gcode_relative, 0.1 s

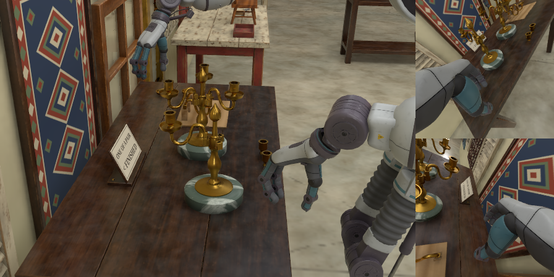R 787 -263 199, -1 1 -100, 49 87 1, 86, tips 21 4 153, 30 111 155, 5 111 154. L 311 407 136, -1 0 -100, -88 47 1, 50, tips 21 -23 153, 30 -93 154, 6 -93 154. Camera 371 1400 741, 12 -90 -43, -99 -14 1

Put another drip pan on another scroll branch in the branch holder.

T1 G91 G1 X3.8 Y-21.9 Z-10.1 A-0.2 B0.2 C-2.7 S86.5
T2 G91 G1 X0.1 Y0.0 Z0.0 A0.0 B0.0 C0.0 S50.0
